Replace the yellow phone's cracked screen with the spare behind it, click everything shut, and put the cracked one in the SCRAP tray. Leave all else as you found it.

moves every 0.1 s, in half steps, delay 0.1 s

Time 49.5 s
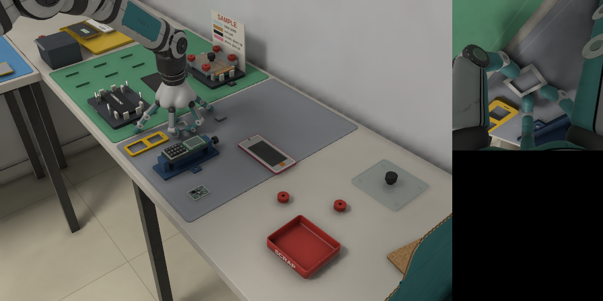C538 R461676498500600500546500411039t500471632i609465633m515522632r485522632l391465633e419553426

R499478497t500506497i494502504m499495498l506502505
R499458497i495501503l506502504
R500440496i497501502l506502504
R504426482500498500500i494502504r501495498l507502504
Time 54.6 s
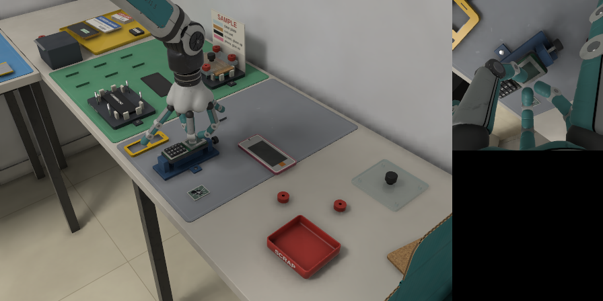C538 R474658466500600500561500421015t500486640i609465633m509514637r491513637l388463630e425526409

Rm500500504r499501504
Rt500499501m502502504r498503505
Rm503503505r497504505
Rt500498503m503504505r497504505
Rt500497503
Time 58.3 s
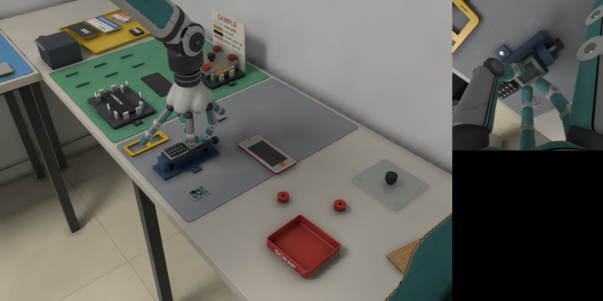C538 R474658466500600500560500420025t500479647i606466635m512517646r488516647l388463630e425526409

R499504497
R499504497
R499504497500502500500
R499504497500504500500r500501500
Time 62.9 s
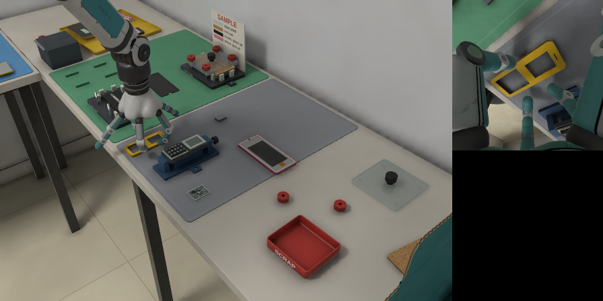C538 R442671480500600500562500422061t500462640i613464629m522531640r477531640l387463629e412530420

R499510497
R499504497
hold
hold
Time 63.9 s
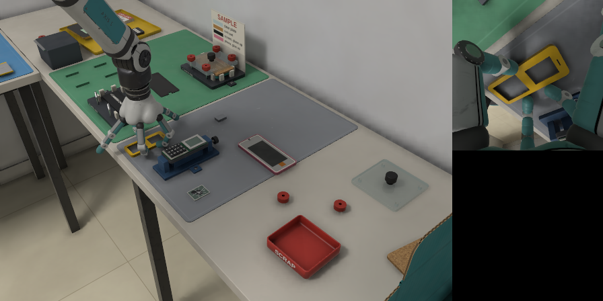C538 R442674480500600500562500422049t500468634i613464629m519526634r481526634l387463629e412533422

Rt500499504i499500501m501500500r499500500l501500501
R499502497t500502504i496501504m500499500r500499500l505501504
R499500497t500502503i494501505l506502505
R499494497t500503501i494502505l506502505
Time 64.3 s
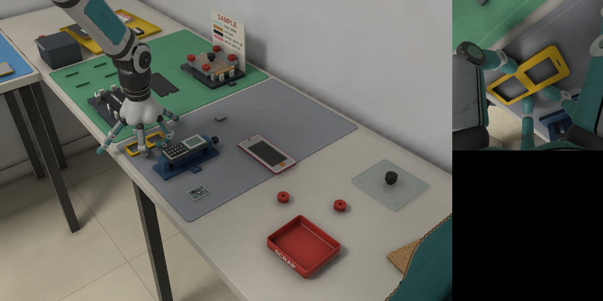C538 R442675480500600500562500422048t500466636i612464629m518525633r482525633l388464630e412533422

R499484497t500503500i495502505m500498499r500498499l506502505
R499464497t500506496i494502505m498495497r502495497l506502505
R502444496t500507493i494502505m497494497r503495497l506502505
R511428490m496495497r503495498l506502504
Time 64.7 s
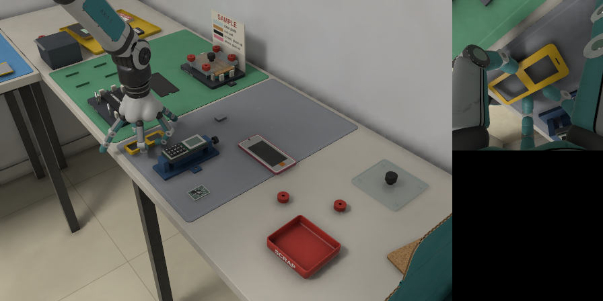C538 R442671480499600500562500422047t500467637i606466635m518525633r482525633l395466636e412530421

R524424480t500508493i497501502
R547442466m497494497r502494498l503501502
R568468453500502500500t500509494i498501501r503493497l505502503
R582488446t500509495i496501502m498493497l506502503
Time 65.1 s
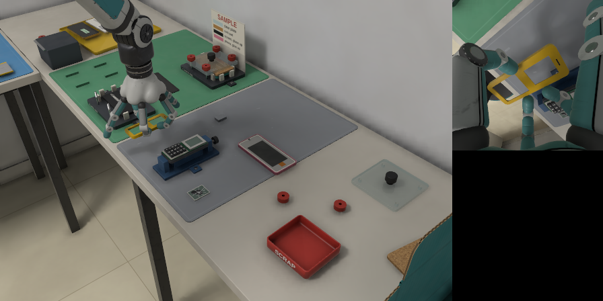C538 R448657476500600500563500422047t500467634i601467639m516525633r483525633l401468640e412521414

R581496444i495502503r502493497
R569498452i494502503m499493497l505501502
R554498462499502497500i494502503l504501502
R533506475
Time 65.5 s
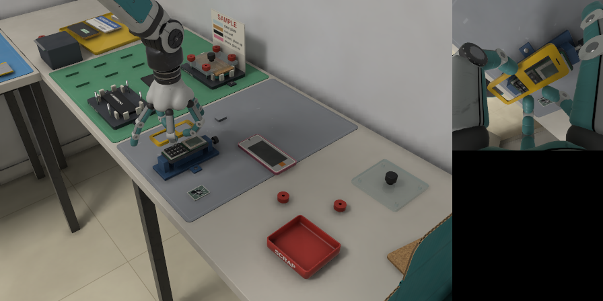C538 R463656466499600500562501421046t500466634i597469641m516525633r483525633l407470643e420521408

R514512489i495501502r501492497
R504510495500500500500
R501504498m500492498
hold
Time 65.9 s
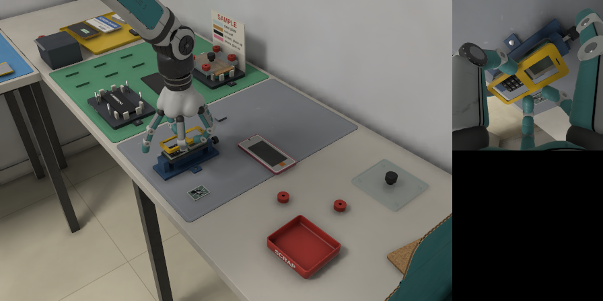C538 R470658462500600500561500421046t500466635i591471644m516525633r483525633l410471645e423522407

hold
hold
Rt500510494m501492497r500492497
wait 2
R497508497506500501500
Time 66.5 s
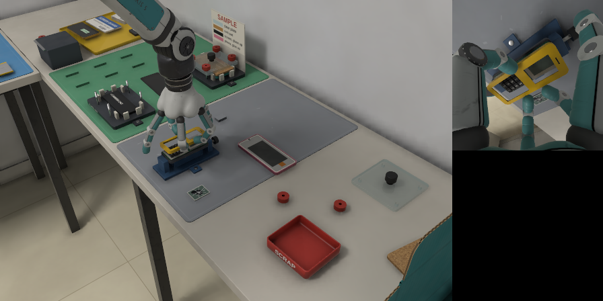C538 R470658462500600500561500421046t500466635i589471645m516524633r483524634l411471645e423523407

R498516495512500503500m502492497r499492497
R501518494
R501514498
R498508499
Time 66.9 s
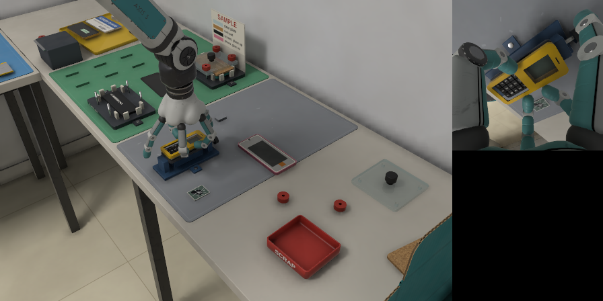C538 R470662461499600505561505421046t500466635i589471645m516524633r483524633l411471645e425523407

R498502499m503493498r498492498
R499500497
hold
hold
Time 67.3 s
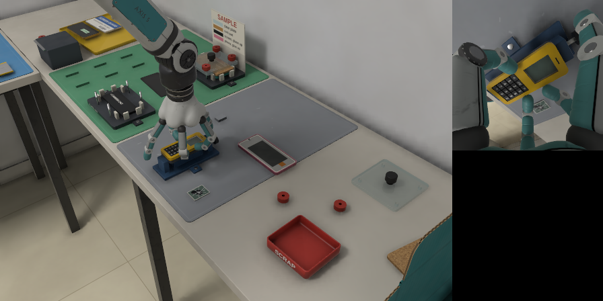C538 R470663462499600505561505421047t500466635i589471645m518524633r483524634l411471645e425524407

Rt500506497m501496499r499496499
R499496497t500501500m499500500r501500500
Rt500499501m500501500r500501500
Rm501501500r499501500
Rt500498502m501501500r499501500
R498496499t500496505i511497494m504505504r496505504l489496494
R498486499t500495507i516495491m505506507r495507507l487496492
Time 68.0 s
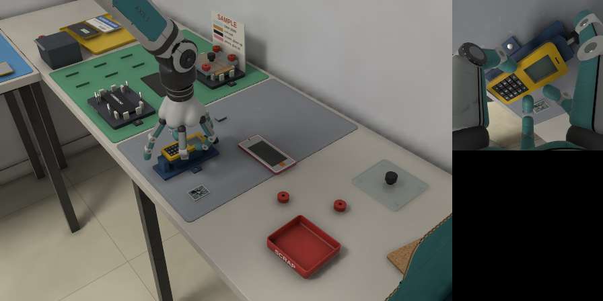C538 R470663462499600505561505421049t500464636i589471645m518525634r482525634l410471645e425524407

R497476501498500499500t500497504i514496492r495506506l487496492
R495472502495500498500t500500501i514496490l487496491
R495476502492500499500t500501499i510497492l489497491
R497486501494500499500t500501499
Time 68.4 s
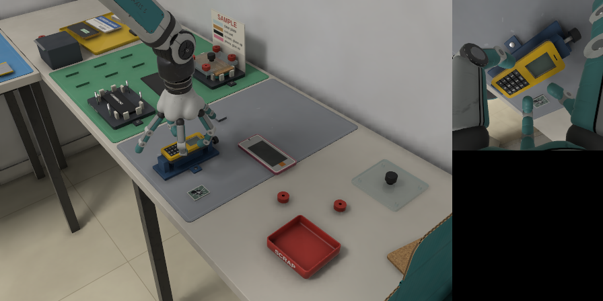C538 R469658462500600502561502421062t500461641i607466634m523531640r477531640l393465635e423522407

R498494499t500500499l496499497
Ri502499498l498499498
Rl496499496
Rt500499506m495493503r505493503
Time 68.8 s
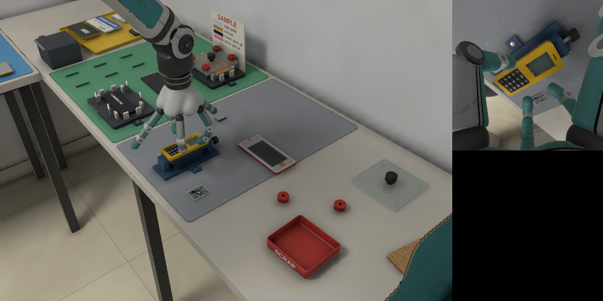C538 R469657462500600500561500421061t500461640i612464630m523531640r477532640l389464631e423522407

Rt500509507
Rt500510506m495493502r505493502
Rt500514501m495493502r505493502
Rm495493501r505493501
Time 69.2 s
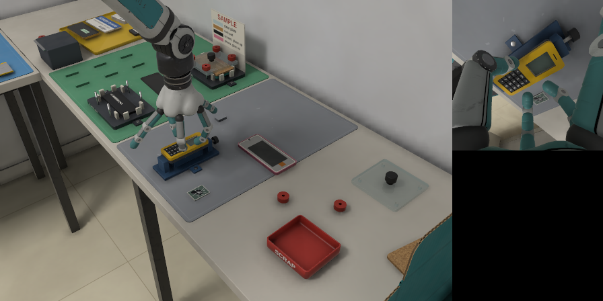C538 R469657462500600500561500421046t500469647i613463629m518525643r482525643l387464629e423522407

Rm496495502r504494502
Rm498498502r502497502
hold
hold
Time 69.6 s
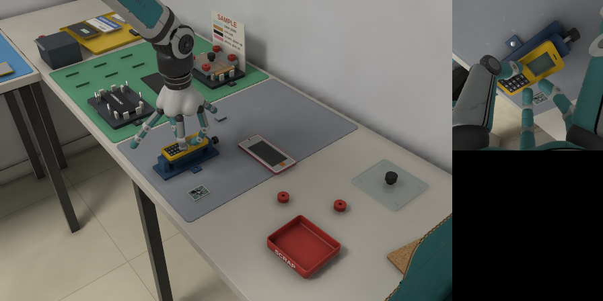C538 R469657462500600500561500421033t500476646i613463629m515520646r486520647l387464629e423522407

hold
R499498497
R499500497
R499502497
R499504497
R499504497
R499506497
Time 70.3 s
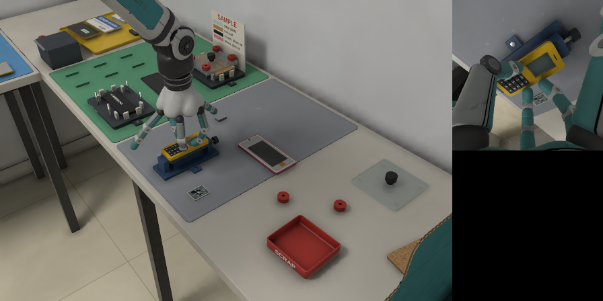C538 R469658462500600500561500421033t500476646i613463629m515520647r486520647l387464629e423523407

R497508497
R497512497
R495518496r500501500
R495522496500500500500m500500501r500502501
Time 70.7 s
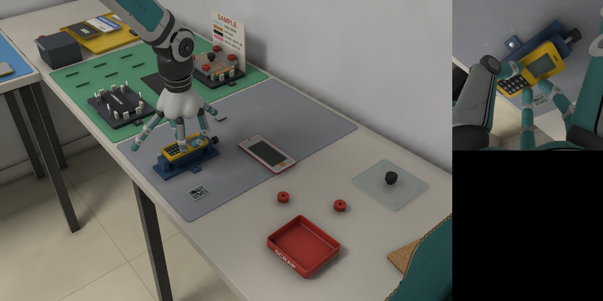C538 R469659462500600500561500421033t500475647i613463629m514520646r486519646l387464629e423523408

R495526496t500501501
R493528495m500501502r500503503
hold
R493526495
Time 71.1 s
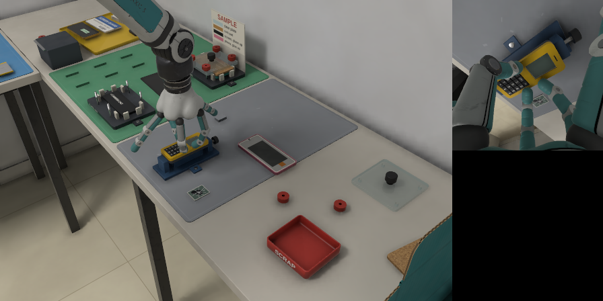C538 R469659462501600501561500421033t500475647i613463629m514520646r486519646l387464629e423524408

R495516496
R497506497
R497498497t500500499m500501500r500501500
R499490497
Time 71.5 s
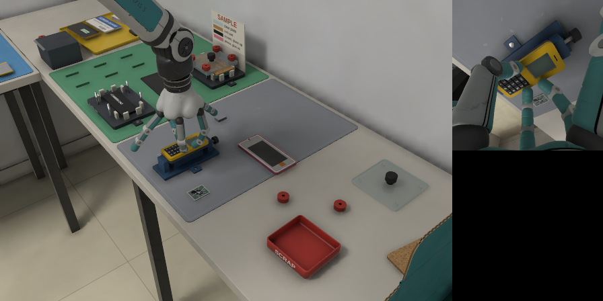C538 R469659462501600500561499421032t500476648i613463629m514520647r486519647l387464629e423523408

R499488497m500500499r499501499
R497488497
hold
Rr500499500
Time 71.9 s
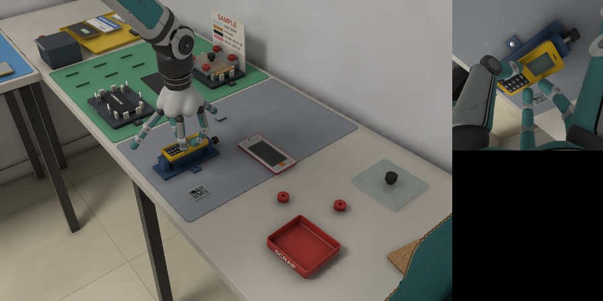C538 R469658462500600500561500421033t500476647i613463629m514520646r486520646l387464629e423522407

hold
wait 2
R499496497t500500493m502502486r498503486
R499494497t500496486m503503487r497504487
R502490490
